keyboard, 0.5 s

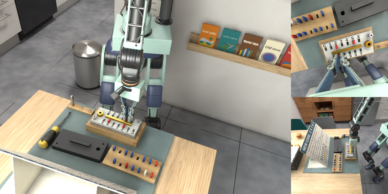R 1 777 717, 0 100 0, -94 0 34, 6. Base. Camera 864, 6 68 73, 100 -9 0

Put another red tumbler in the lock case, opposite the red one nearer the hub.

> z4
